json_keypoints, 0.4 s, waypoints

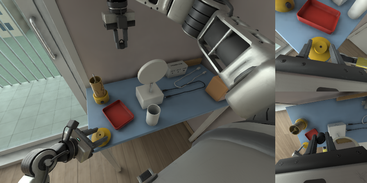R 557 -222 293, 0 0 -100, -11 -99 0, 24. L 356 3 34, 29 -70 -65, -92 -39 0, 52. Base. Head -30 47. Camera 108 -40 516, 58 -34 -74, -50 -86 0
{"right": {"points": [557.3, -222.8, 413.2, 559.4, -200.4, 293.3, 554.7, -244.5, 293.1]}, "left": {"points": [320.6, 87.0, 112.5, 322.6, -10.6, 34.0, 388.9, 17.2, 34.0]}, "base": [0.0, 0.0, 0.000], "head": [-0.529, 0.827]}

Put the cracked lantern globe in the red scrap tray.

{"right": {"points": [557.9, -222.1, 413.2, 558.6, -211.5, 293.2, 556.5, -231.7, 293.1]}, "left": {"points": [343.5, 95.6, 154.1, 336.6, -5.9, 76.3, 419.6, 28.9, 75.5]}, "base": [-0.5, 0.0, 0.000]}
